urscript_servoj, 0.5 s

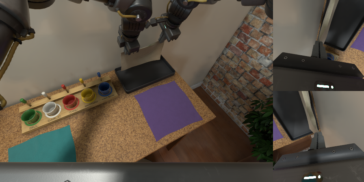R joints 109 13 -123 72 -48 12 39, 714 -126 1027, 36 18 -92, 82 41 40, 2. L joints 114 -7 -124 79 -67 8 110, 629 48 1025, 36 18 -92, -83 -40 -40, 2. Torso joints 757. Base. Head 0 56. Camera 121 0 1440, 56 0 -83, 0 -100 0
servoj([1.8973, 0.2266, -2.1384, 1.2569, -0.8434, 0.2045, 0.6755]) # right
rq_move(251) # right
servoj([1.9846, -0.1227, -2.1674, 1.3737, -1.1649, 0.1434, 1.9226]) # left
rq_move(250) # left
set_torso([0.757])
set_base([0.000, 0.000, 0.0000])
set_head([0.0012, 0.9783])

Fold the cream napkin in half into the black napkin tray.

servoj([1.8267, 0.1768, -2.1515, 1.1362, -0.7995, 0.2066, 0.6349]) # right
rq_move(254) # right
servoj([1.9232, -0.1288, -2.2118, 1.3059, -1.1327, 0.0957, 1.8817]) # left
rq_move(246) # left
set_head([0.0024, 0.9778])
